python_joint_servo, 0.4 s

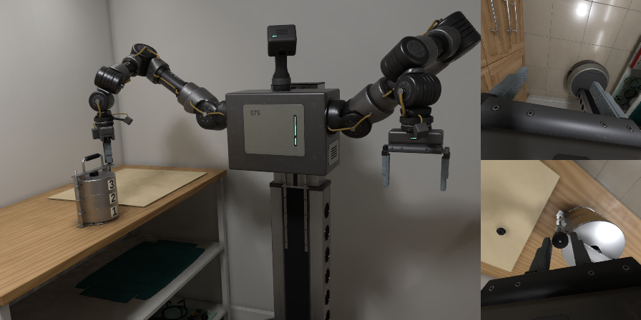R joints 12 125 -20 119 -67 28 155, 293 -578 1049, 0 0 -100, 64 77 0, 33. L joints -26 132 25 105 -70 33 130, 451 475 1083, 0 0 -100, 0 -100 0, 110. Torso joints 695. Base. Camera 1528 587 1368, -87 -45 -21, -45 89 -4
right.servo_j([0.201, 2.190, -0.342, 2.082, -1.172, 0.481, 2.704])
right.gripper.move(0.033)
left.servo_j([-0.462, 2.307, 0.434, 1.838, -1.230, 0.578, 2.272])
left.gripper.move(0.110)
torso.move(0.695)
base.move(0.000, 0.000, 0.000)

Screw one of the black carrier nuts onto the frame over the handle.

right.servo_j([0.182, 2.229, -0.369, 2.091, -1.114, 0.487, 1.790])
left.servo_j([-0.461, 2.307, 0.434, 1.838, -1.231, 0.579, 2.272])
